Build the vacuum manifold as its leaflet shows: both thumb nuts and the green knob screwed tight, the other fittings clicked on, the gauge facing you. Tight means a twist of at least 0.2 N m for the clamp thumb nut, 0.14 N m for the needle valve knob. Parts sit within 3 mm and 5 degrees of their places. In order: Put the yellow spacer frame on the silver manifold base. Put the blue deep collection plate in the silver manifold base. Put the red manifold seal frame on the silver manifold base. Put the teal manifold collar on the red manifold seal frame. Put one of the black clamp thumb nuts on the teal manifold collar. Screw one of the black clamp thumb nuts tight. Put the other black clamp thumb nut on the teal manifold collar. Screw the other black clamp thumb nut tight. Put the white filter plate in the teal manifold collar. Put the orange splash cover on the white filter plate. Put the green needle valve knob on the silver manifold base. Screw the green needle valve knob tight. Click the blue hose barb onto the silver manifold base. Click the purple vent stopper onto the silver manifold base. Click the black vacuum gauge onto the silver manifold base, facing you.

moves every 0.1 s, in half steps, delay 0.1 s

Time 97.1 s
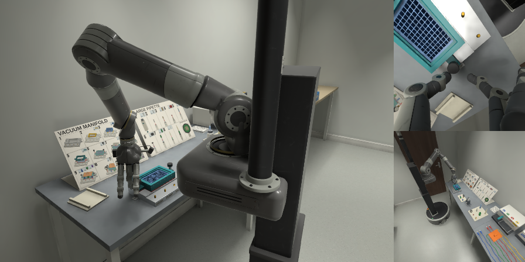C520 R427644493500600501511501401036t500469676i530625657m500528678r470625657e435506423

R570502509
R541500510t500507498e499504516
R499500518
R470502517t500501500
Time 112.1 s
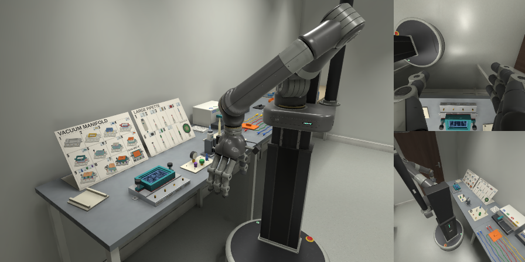C520 R527619453500600500434500425139t500418676i530580678m500580678r470580678e607493460

hold
B499500496
B500500489
B500500480
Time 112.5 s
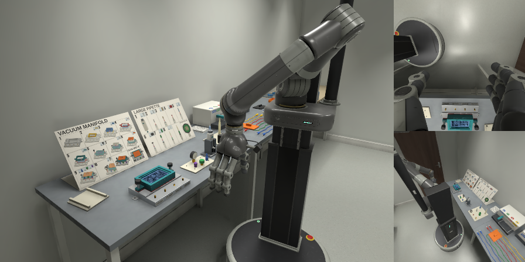C520 R528619455500600501434501425139t500418676i530580678m500580678r470580678e608493463

B500500472
B500500465
R498500502500502500500 B500500458
B500500452
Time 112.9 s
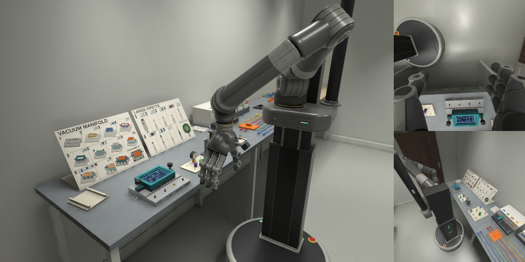C520 R519619464500600501427501431139t500418676i530580678m500580678r470580678e601493463

B500500446
B500500440
B500500434
B500500430
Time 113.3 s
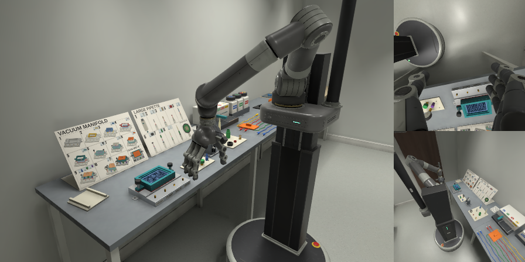C520 R505619482500600501416501445139t500418676i530580678m500580678r470580678e586493467

B500500426
R500500502 B500500423
B501500420
B501500419
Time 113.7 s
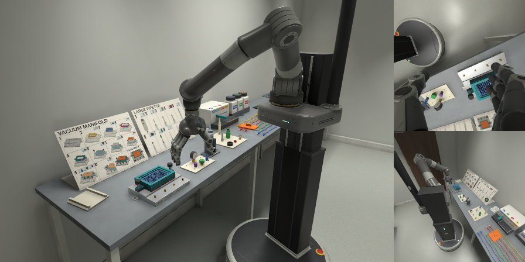C520 R491619509500600501406501466139t500418676i530580678m500580678r470580678e567493475

B500500418
B499500418
B500500418
B500500420
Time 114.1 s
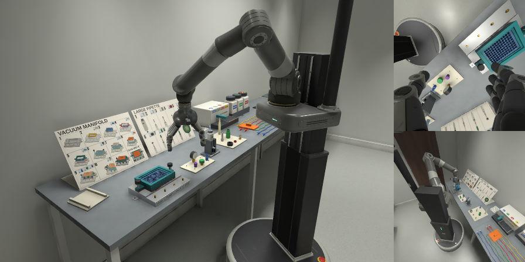C520 R483619541501600500400501490139t500418676i530580678m500580678r470580678e549493489

B500500422
B500500425
B500500428
B500500433
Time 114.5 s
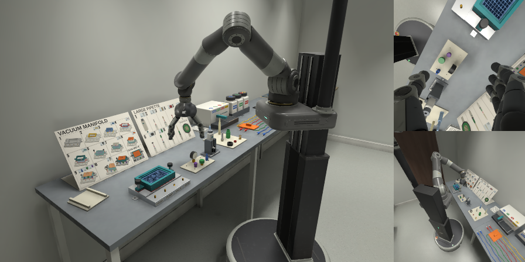C520 R484619572501600500401501514139t500418676i530580678m500580678r470580678e535493507

B500500438
B500500444
B500500450
R498500498 B500501456
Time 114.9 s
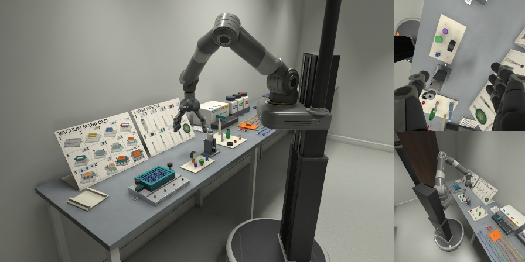C520 R489619596501600500405501532139t500418676i530580678m500580678r470580678e527493523

B500501463
B500501471
B501501479
B500501487
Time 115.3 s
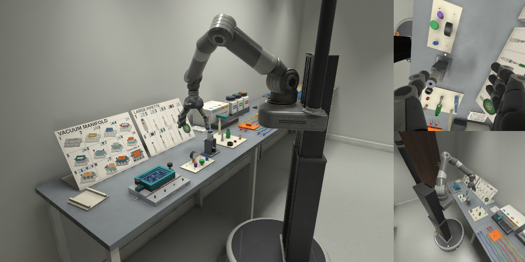C520 R494619608501600500409501542139t500418676i530580678m500580678r470580678e524493533

R498500498 B500501494
hold
hold
hold
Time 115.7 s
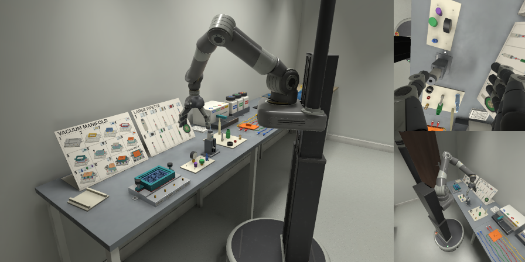C520 R495619610501600500410501543139t500418676i530580678m500580678r470580678e524493535

hold
R500488500 B500500500
R500474502
R501458506
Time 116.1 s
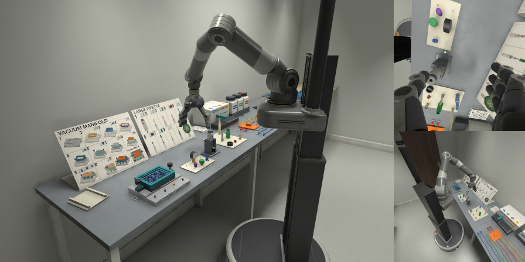C520 R494617610501600500410501543139t500418676i530580678m500580678r470580678e524492535

R502446513
R501428529500502500500
R503418549
R504418574500504500500
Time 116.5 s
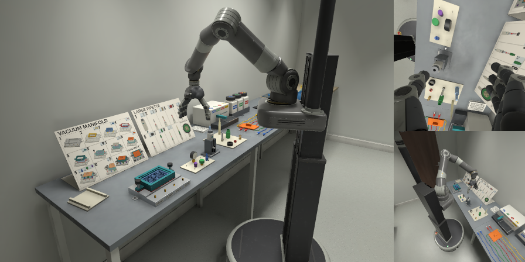C520 R495604615500600500410500544139t500418676i530580678m500580678r470580678e529487535

R505426593500504500500
R504442609500506500500
R506460617500506500500
R507478624500506500500
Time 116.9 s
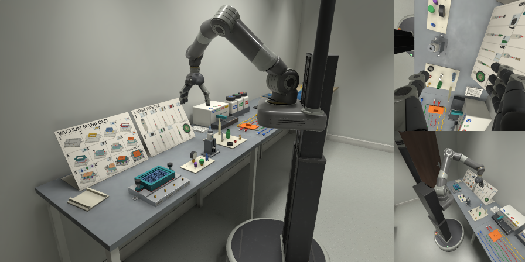C520 R496589636500600500412500547139t500418676i530580678m500580678r470580678e529484547

R506492625500506502500
R505506623502506502500
R505520621502506500500
R506534619502506502500
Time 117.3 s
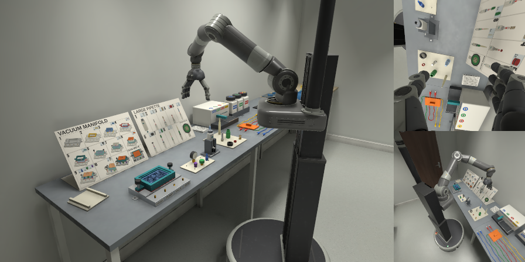C520 R497588663500600500414500551139t500418676i530580678m500580678r470580678e523490569

R504548617502506502500
R504562609502506502500
R503574600
R503584590504504503500
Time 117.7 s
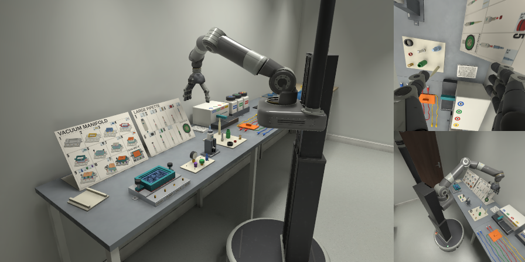C520 R499599688500600499416500555139t500418676i530580678m500580678r470580678e521503593

R503594580504504503500
R501606569
R499612557502502502500
R498612542502504502500
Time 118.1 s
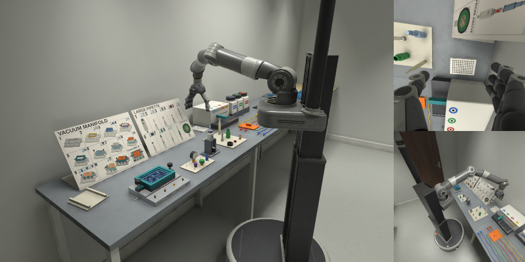C520 R500620705500600500417500556139t500418676i530580678m500580678r470580678e523521611

R498606530
R499596518
R498582510
R497562506
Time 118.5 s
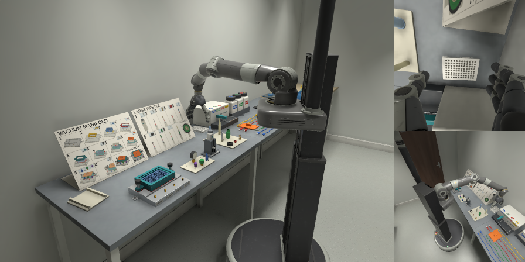C520 R500642712499600500418500558139t500418676i530580678m500580678r470580678e526539622

R497544504
R498534500
R498530500
R498518500
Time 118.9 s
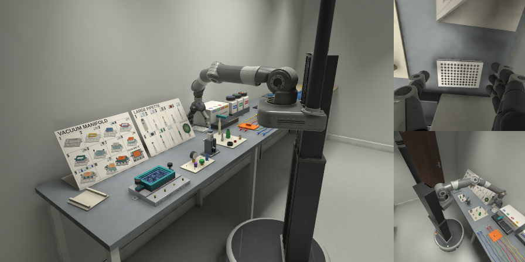C520 R500652712499600500418499558139t500418676i530580678m500580678r470580678e527547624

hold
hold
hold
hold
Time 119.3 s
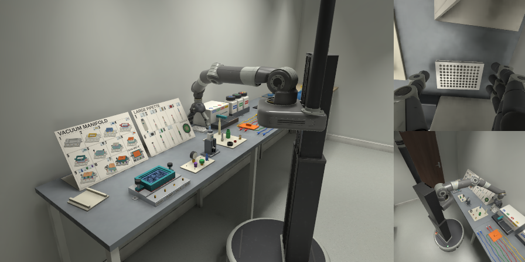C520 R500654712499600501418499558139t500418676i530580678m500580678r470580678e528548624

R500508500502500500500
R500514502
R500520502
R500522500
R500520500
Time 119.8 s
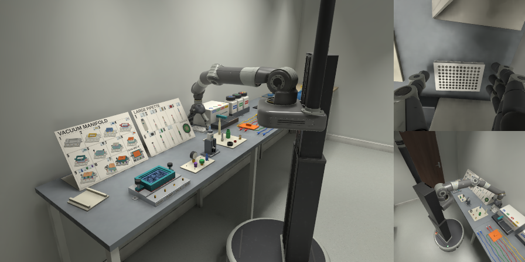C520 R500656712499600501418498558139t500418676i530580678m500580678r470580678e528550624

R498512500
hold
hold
hold
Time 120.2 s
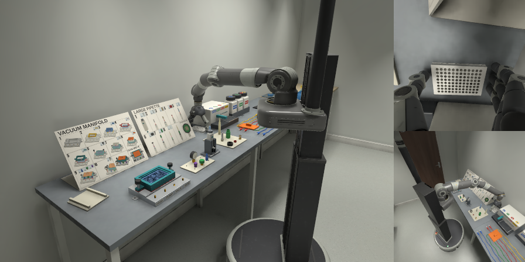C520 R500659712499600502418498558139t500418676i530580678m500580678r470580678e528552624

Rt500509500i500492500m500492500r500491500
Rt500512500i500488500m500488500r500488500
Rt500509500i500494500m500494500r500495500
Rt500501500i500501500m500501500r500501500
Rt500506502i500500501m500500501r500499501
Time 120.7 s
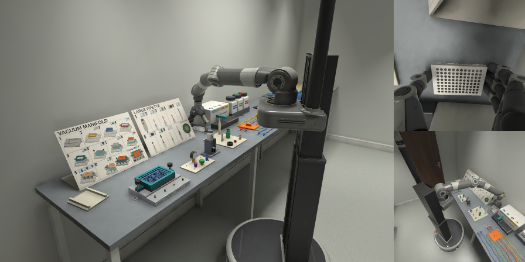C520 R500659712499600502418498558124t500425676i530572678m500572678r470572678e528552624

Rt500510502i500496501m500496501r500495501
hold
R500502500t500511501i500493501m500493501r500492501
Rt500511501
Ri500493501
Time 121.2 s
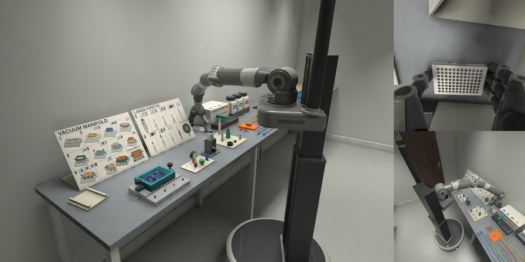C520 R500659712499600502418498558123t500427677i530573678m500573679r470572678e528552624

Rt500511501
R500496500
R500486500
R500464500
R500440500
R500420498
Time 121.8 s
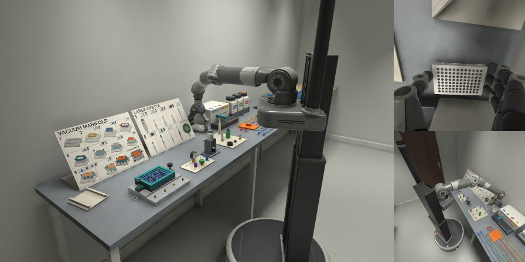C520 R500654712499600502418498558123t500427677i530573678m500573679r470572678e527550624

R498404498
R499390496
R498378491500498500500
R496372481500496500500
